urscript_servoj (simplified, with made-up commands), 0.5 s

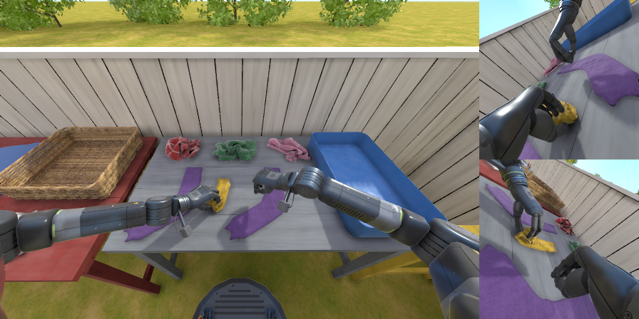R joints 47 47 -64 113 51 -43 11, 448 -73 852, 15 19 -97, 60 76 24, 0, tips 12 44 121, 23 50 126, 4 51 126, -13 51 122, -28 53 109. L joints 61 56 -98 116 7 -22 61, 418 107 803, 23 -24 -94, -65 68 -34, 21, tips 15 -30 125, 21 -65 126, 4 -65 125, -13 -66 122, -27 -67 109. Torso joints 294. Base. Head 0 43. Camera 94 0 1387, 70 0 -71, 0 -100 0
right: servoj([0.8258, 0.8151, -1.1197, 1.9797, 0.8875, -0.7419, 0.1915])
right: rq_move(255)
right: set_thumb([0.012, 0.044, 0.121])
right: set_index([0.023, 0.050, 0.126])
right: set_middle([0.004, 0.051, 0.126])
right: set_ring([-0.013, 0.051, 0.122])
right: set_little([-0.028, 0.053, 0.109])
left: servoj([1.0733, 0.9850, -1.7033, 2.0272, 0.1157, -0.3853, 1.0677])
left: rq_move(200)
left: set_thumb([0.015, -0.030, 0.125])
left: set_index([0.021, -0.065, 0.126])
left: set_middle([0.004, -0.065, 0.125])
left: set_ring([-0.013, -0.066, 0.122])
left: set_little([-0.027, -0.067, 0.109])
set_torso([0.294])
set_base([0.000, 0.000, 0.0000])
set_head([-0.0008, 0.7512])

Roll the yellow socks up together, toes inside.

right: set_thumb([0.012, 0.043, 0.121])
right: set_index([0.022, 0.050, 0.126])
right: set_middle([0.004, 0.050, 0.125])
right: set_little([-0.027, 0.053, 0.109])
left: servoj([0.9086, 0.9910, -1.5548, 1.9997, -0.0525, -0.3187, 1.1356])
left: rq_move(247)
left: set_thumb([0.015, -0.039, 0.125])
left: set_index([0.021, -0.055, 0.126])
left: set_middle([0.004, -0.057, 0.125])
left: set_ring([-0.013, -0.054, 0.122])
left: set_little([-0.027, -0.058, 0.109])
set_base([0.000, 0.000, 0.0002])
